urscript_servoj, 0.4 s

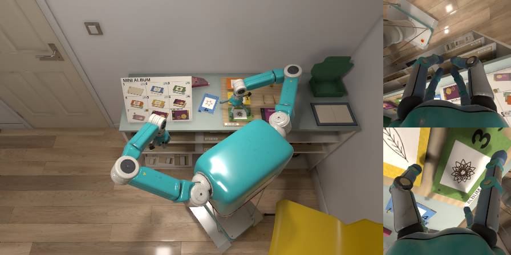R joints 75 79 -78 127 88 -77 -55, 370 -298 59, 1 -1 -100, -50 87 -1, 116, tips 0 -65 123, 90 0 114, 0 65 123, -94 0 110. L joints -64 146 77 114 -66 74 137, 376 233 163, -1 0 -100, 25 97 0, 22, tips 0 18 123, 18 0 123, 0 -18 123, -18 0 123. Torso joints 375. Base. Camera -201 444 1327, 42 -29 -86, -59 -81 -1
servoj([1.3172, 1.3736, -1.3532, 2.2249, 1.5391, -1.3515, -0.9527]) # right
rq_move(20) # right
set_thumb([0.000, -0.065, 0.123]) # right
set_index([0.090, 0.000, 0.114]) # right
set_middle([0.000, 0.065, 0.123]) # right
set_ring([-0.094, 0.000, 0.110]) # right
servoj([-1.1196, 2.5548, 1.3514, 1.9979, -1.1504, 1.2955, 2.3876]) # left
rq_move(210) # left
set_thumb([0.000, 0.018, 0.123]) # left
set_index([0.018, 0.000, 0.123]) # left
set_middle([0.000, -0.018, 0.123]) # left
set_ring([-0.018, 0.000, 0.123]) # left
set_torso([0.375])
set_base([0.000, 0.000, 0.0000])

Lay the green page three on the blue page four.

servoj([1.2721, 1.5066, -1.3476, 2.3633, 1.5287, -1.3206, -1.3324]) # right
set_index([0.094, 0.000, 0.111]) # right
set_middle([0.000, 0.064, 0.124]) # right
set_ring([-0.098, 0.000, 0.107]) # right
set_middle([0.000, -0.017, 0.123]) # left
set_base([0.000, 0.000, 0.0002])
